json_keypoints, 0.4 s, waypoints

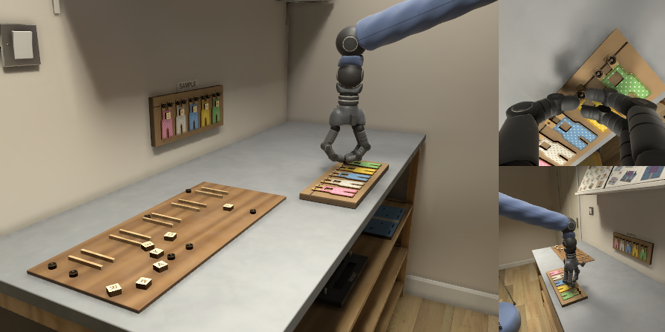R 735 -711 41, 0 0 -100, -73 -68 0, 4, tips 0 -15 159, 15 14 161, -15 9 159. Base. Camera 283 590 418, 50 -82 -28, -85 -52 1
{"arm": {"points": [735.9, -711.1, 160.8, 744.1, -703.2, 40.7, 726.8, -719.4, 40.8], "thumb": [0.0, -14.9, 159.0], "index": [15.2, 13.9, 160.5], "middle": [-15.2, 8.8, 158.6]}, "base": [0.0, 0.0, 0.000]}

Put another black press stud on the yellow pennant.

{"arm": {"points": [738.4, -711.9, 152.7, 745.2, -705.3, 32.7, 730.6, -719.0, 32.8], "thumb": [0.0, -11.9, 157.2], "index": [15.2, 10.0, 158.8], "middle": [-15.2, 9.2, 159.2]}, "base": [0.1, 0.0, 0.000]}
